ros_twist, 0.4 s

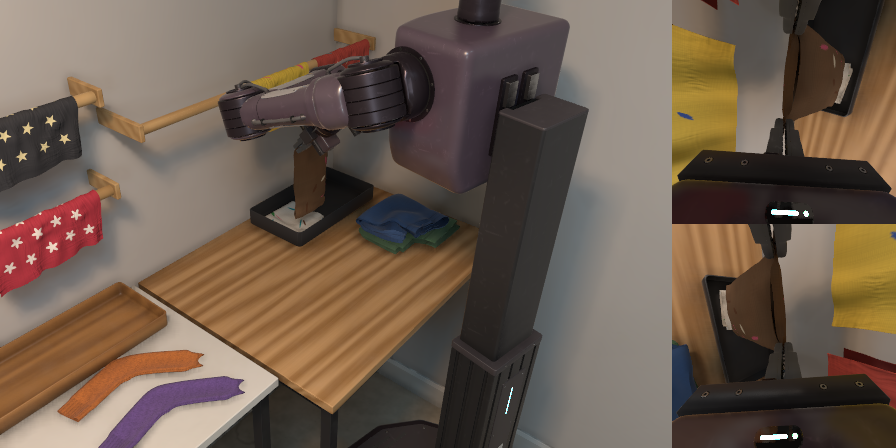R 582 -127 1099, 65 25 -71, 70 15 70, 2. L 556 -4 1100, 70 5 -71, -70 -15 -70, 3. Base. Camera -610 907 1822, 63 -56 -54, -65 -76 3

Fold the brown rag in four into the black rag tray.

right_twist: {linear: {x: -0.002, y: 0.001, z: 0.002}, angular: {x: 0.01, y: 0.00, z: -0.02}}
right_gripper: {position: 0.000}
left_twist: {linear: {x: -0.001, y: 0.000, z: 0.001}, angular: {x: 0.00, y: 0.00, z: 0.00}}
left_gripper: {position: 0.000}
cmd_vel: {linear: {x: 0.005, y: 0.002}, angular: {z: -0.057}}
